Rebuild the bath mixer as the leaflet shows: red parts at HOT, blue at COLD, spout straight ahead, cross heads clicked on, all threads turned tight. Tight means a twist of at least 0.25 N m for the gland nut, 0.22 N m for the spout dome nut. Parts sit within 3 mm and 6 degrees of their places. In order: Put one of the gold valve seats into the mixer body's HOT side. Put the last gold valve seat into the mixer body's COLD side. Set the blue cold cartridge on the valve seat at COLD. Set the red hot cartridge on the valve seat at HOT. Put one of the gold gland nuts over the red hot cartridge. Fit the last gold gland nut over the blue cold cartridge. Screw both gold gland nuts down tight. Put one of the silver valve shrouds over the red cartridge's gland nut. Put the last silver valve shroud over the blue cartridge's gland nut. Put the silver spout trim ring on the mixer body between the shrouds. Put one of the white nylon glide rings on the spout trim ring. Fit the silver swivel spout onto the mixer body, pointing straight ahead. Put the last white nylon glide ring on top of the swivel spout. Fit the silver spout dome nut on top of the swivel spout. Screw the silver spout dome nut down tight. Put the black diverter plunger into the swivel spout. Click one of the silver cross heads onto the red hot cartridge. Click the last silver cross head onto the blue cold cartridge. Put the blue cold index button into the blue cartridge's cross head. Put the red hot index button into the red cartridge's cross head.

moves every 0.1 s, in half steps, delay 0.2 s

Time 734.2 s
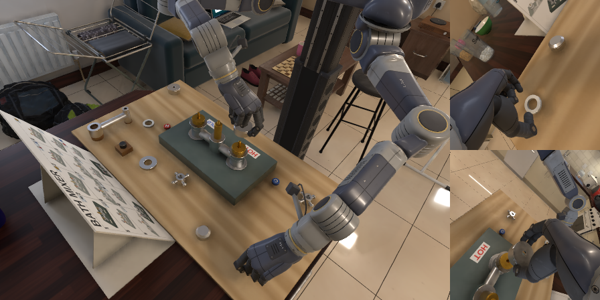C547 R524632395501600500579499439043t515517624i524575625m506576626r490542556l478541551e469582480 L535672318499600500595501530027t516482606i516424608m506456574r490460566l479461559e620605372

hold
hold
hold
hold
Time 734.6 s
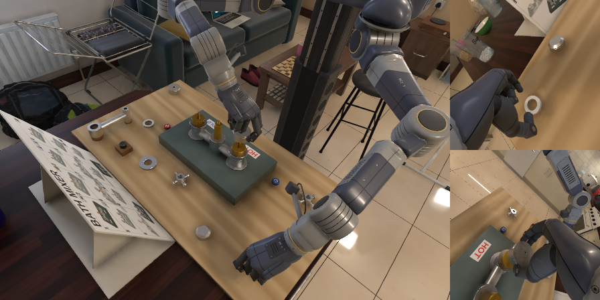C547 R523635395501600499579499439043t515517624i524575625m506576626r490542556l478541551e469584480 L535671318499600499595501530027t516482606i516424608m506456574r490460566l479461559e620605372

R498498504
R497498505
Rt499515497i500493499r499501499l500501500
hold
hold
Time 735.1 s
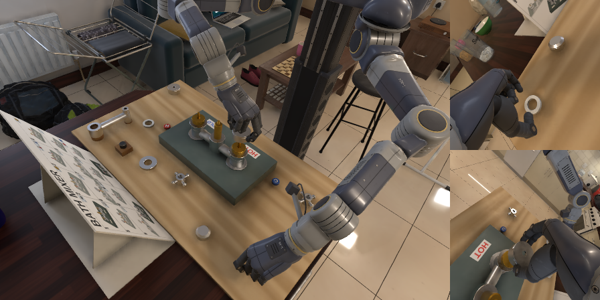C547 R523635395501600499579499439043t515517624i524575625m506576626r490542556l478541551e469584480 L535672318499600500595501530027t516482606i516424608m506456574r490460566l479461559e620605372

R499504501499500501500
R499510499
R500516500t502514498m500492498
R500518503
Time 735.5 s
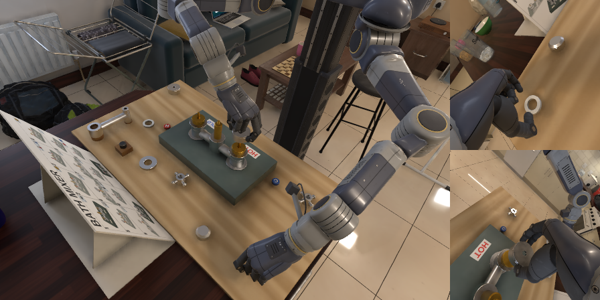C547 R523636395501600499579499439043t513517624i524575625m506576626r489543556l478542551e469585480 L535671318499600500595501530027t516482606i516424608m506456574r490460566l479461559e620605372

R498522504
R500528506
R501534504
R500534503e500514500
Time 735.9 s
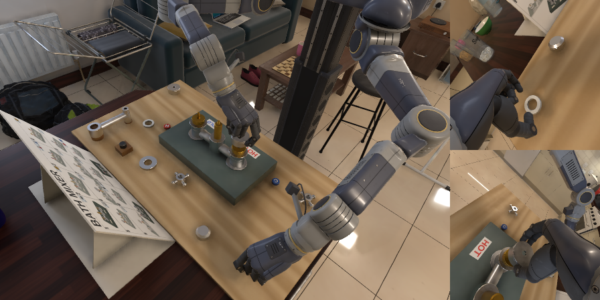C547 R523640395501600499579499439043t514517624i524575625m506576626r489543556l478542551e469587480 L535672318499600500595501530027t516482606i516424608m506456574r490460566l479461559e620605372

R500530503
R500520503
R500510503
hold
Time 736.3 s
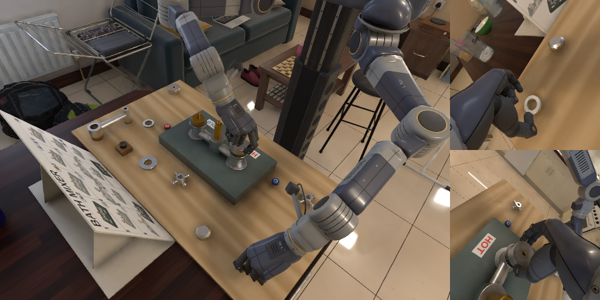C547 R523647395501600499579499439043t514517624i524575625m506576626r489543556l478542551e469591480 L535672318499600500595501530027t516482606i516424608m506456574r490460566l479461559e620605372

R500500503
hold
Rt501511498i499495499m500494498
Rt500504500i500498500m500498500
Rt500499500i500501500m500501500
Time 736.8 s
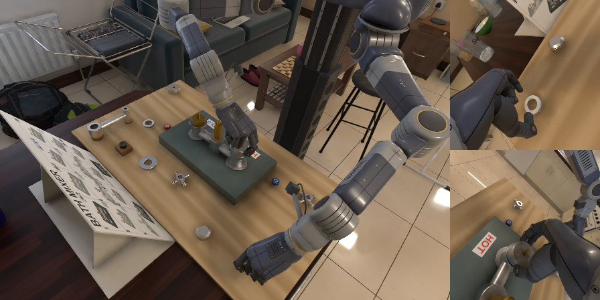C547 R523649395501600499579499439043t514517624i524575625m506576626r489543556l478542551e469592480 L535671318499600499595502530027t516482606i516424608m506456574r490460566l479461559e620605372

Rt500498500i500502500m500502500
Rt500497500i500503500m500504500
Rt500496500i500504500m500504500
Rt500494500i500507500m500507500r500498504l501498503
Rr500499504l500499503
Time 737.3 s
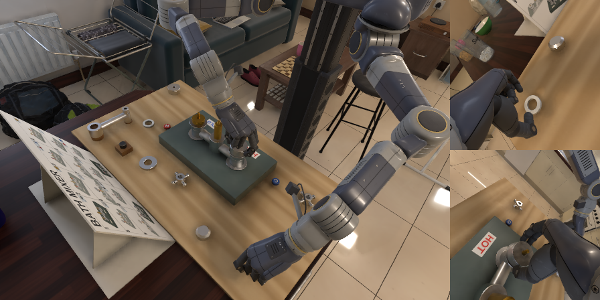C547 R523649395501600499579499439049t515514624i524578625m506579626r489543556l478542551e469592480 L535671318499600500595501530027t516482606i516424608m506456574r490460566l479461559e620605372

Ri499504500r500498507l500499504
Rl500499502
R500496503r500500504l501498504
R500480503r500500502
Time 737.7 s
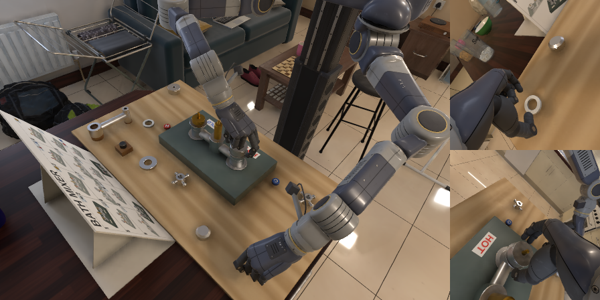C547 R523649395501600499579499439061t515509624i524584625m506585626r490541561l478541555e469592480 L535671318499600500595501530027t516482606i516424608m506456574r490460566l479461559e620605372

R500464503r500500502l501499503
R501454504r500500502
R501456504
R500472503e501482499
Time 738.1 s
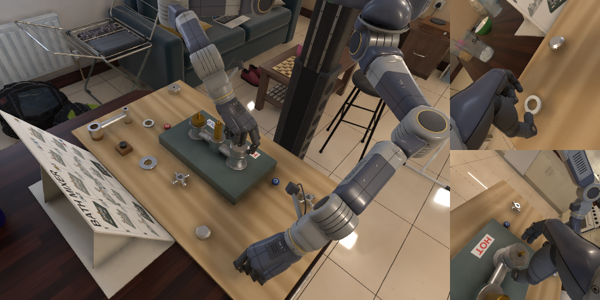C547 R523644395501600499579499439061t515508624i523585625m506585626r490540565l479539558e469590480 L535672318499600500595501530027t516482606i516424608m506456574r490460566l479461559e620605372

Rl500501501
hold
hold
R501478504t501504500i500498500m500498499
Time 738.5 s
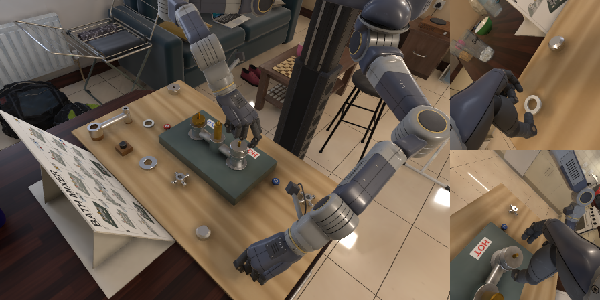C547 R523639395501600499579499439061t515508624i523585625m506585626r490541566l478539559e469586480 L535671318499600500595502530027t516482606i516424608m506456574r490460566l479461559e620605372

R497456508t501509500i500496500m500496499r500500498l501500498
R484450530499502501500t500503500i500498500m500498500r500499500l501500500
R469458555500504500500t500498500i500501500m500500501e474476555
R450484579500506500500i500501500r500500501e464492583
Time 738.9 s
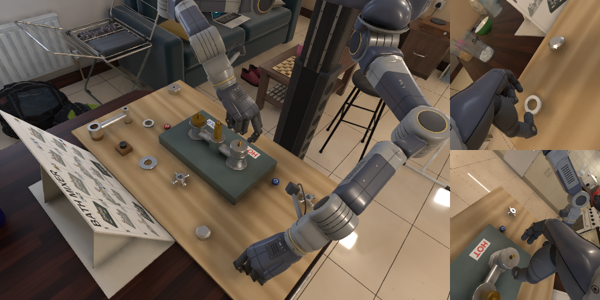C547 R522633396501600499579499439053t515514624i523582625m506582625r490541565l479539559e469584480 L535672318499600500595501530027t516482606i516424608m506456574r490460566l479461559e620605372

R438510596499506499500i500501500m500501500e463508603
R436522603e470520610
R438526601501504499500e480522612
R438526601e490526614
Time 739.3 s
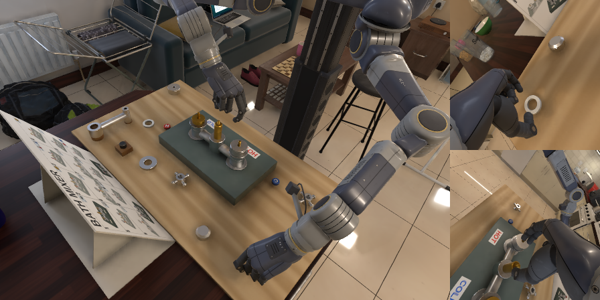C547 R511632413500600498577498436058t515510624i523583625m506583626r490540566l479539560e462582498 L535672318499600499595501530027t516482606i516424608m506456574r490460566l479461559e620605372

R438526601503504500500e500528613
R439526600e510526610
R438526601500504500500e521524607
R438526601500504500500e530524605
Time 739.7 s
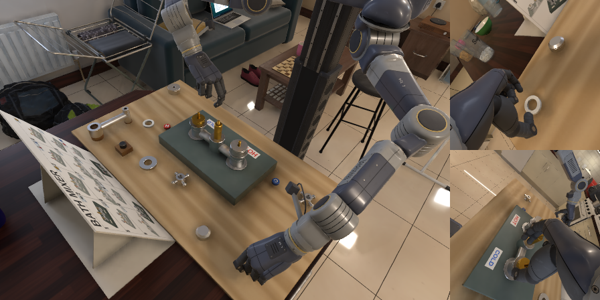C547 R498637436501600498575498433058t515510624i523583625m506583625r490540566l479539560e460587524 L535671318499600500595501530027t516482606i516424608m506456574r490460566l479461559e620605372

R438526601501504499500e537524598
R439526600503504500500e542524586
R438526599501504501500e547522579
R437528600501504501500e550518573
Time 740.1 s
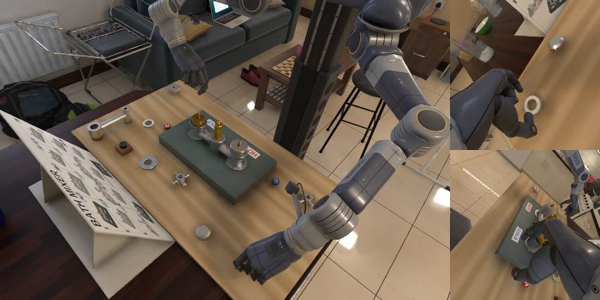C547 R484643458501600498572497431058t515510624i523583625m506583625r490540566l479539560e467593549 L534671318499600499595501530027t516482606i516424608m506456574r490460566l479461559e620605372

R437528600501504499500e548514562
R438528599501504499500e543512548
R441534593503506500500e539510540
R455550573
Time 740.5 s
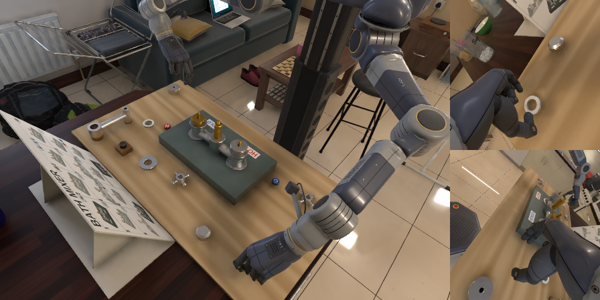C547 R470649480501600497570497429058t515510624i523583625m506583625r490540566l479539560e478598566 L534671318499600499595501530027t516482606i516424608m506456574r490460566l479461559e620605372

R471564548501504501500
R487558525
R497544508e500516494
R501522501
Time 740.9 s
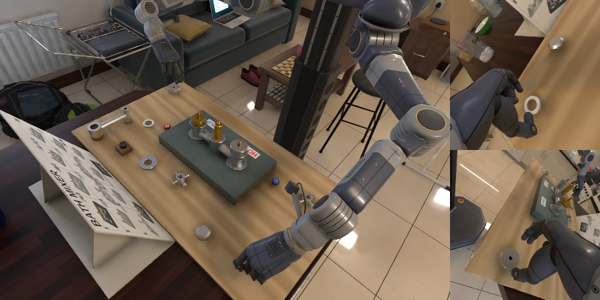C547 R462661494501600498567498426058t515510624i523583625m506583625r490540566l479539560e486603572 L534671318499600499595501530027t516482606i516424608m506456574r490460566l479461559e620605372

R501506499
R503500500500500500500
R503498500
hold
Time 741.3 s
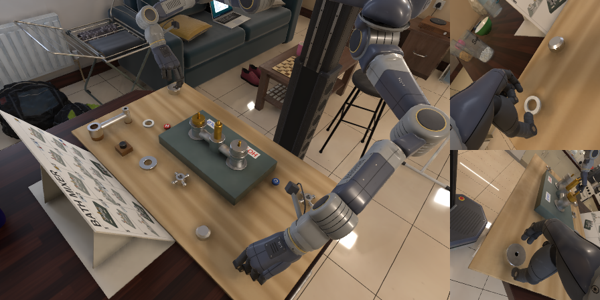C547 R461666494501600498568498426058t515510624i523583625m506583625r490540566l479539560e486605572 L534671318499600499595501530027t516482606i516424608m506456574r490460566l479461559e620605372

hold
R503498500
R504498499
hold
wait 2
